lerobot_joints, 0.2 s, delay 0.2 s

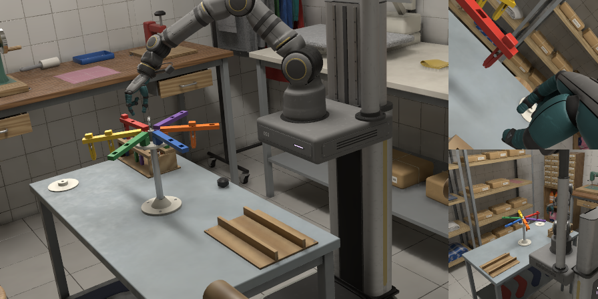R joints 60 35 11 85 38 43 -78, 458 -342 224, 3 3 -100, 100 2 3, 15, tips 12 20 105, 13 59 106, 6 36 61. Torso joints 581. Base. Camera 1199 1418 775, -48 -81 -35, -84 54 -9
{"j1.pos": 59.6, "j2.pos": 35.4, "j3.pos": 10.8, "j4.pos": 85.5, "j5.pos": 38.4, "j6.pos": 42.7, "j7.pos": -77.7, "grip.pos": 18, "thumb_x.pos": 12.3, "thumb_y.pos": 20.4, "thumb_z.pos": 104.6, "index_x.pos": 12.5, "index_y.pos": 59.0, "index_z.pos": 105.5, "middle_x.pos": 5.5, "middle_y.pos": 36.4, "middle_z.pos": 61.3, "t1.pos": 580.7, "forward.pos": 0.0, "left.pos": 0.0, "turn_left.pos": 0.0}

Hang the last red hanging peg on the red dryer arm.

{"j1.pos": 69.2, "j2.pos": 46.7, "j3.pos": 10.6, "j4.pos": 81.2, "j5.pos": 39.6, "j6.pos": 42.7, "j7.pos": -91.6, "grip.pos": 18, "thumb_x.pos": 12.5, "thumb_y.pos": 20.7, "thumb_z.pos": 104.6, "index_x.pos": 12.4, "index_y.pos": 58.6, "index_z.pos": 105.5, "middle_x.pos": 5.5, "middle_y.pos": 36.5, "middle_z.pos": 62.1, "t1.pos": 580.7, "forward.pos": 0.2, "left.pos": -0.2, "turn_left.pos": 0.0}
